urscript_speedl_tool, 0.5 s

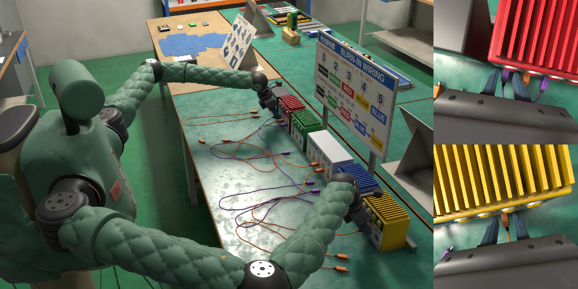R 408 977 1022, 43 90 10, 23 0 -97, 31. L 223 975 1825, 41 91 10, 23 0 -97, 31. Camera 1024, -4 52 85, 100 7 0

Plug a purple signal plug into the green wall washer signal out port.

speedl(in_tool([-0.003, -0.008, -0.044, 0.00, 0.00, 0.00]), a=5) # right
rq_move(184) # right
speedl(in_tool([-0.005, 0.044, -0.068, 0.00, 0.00, 0.00]), a=5) # left
rq_move(184) # left
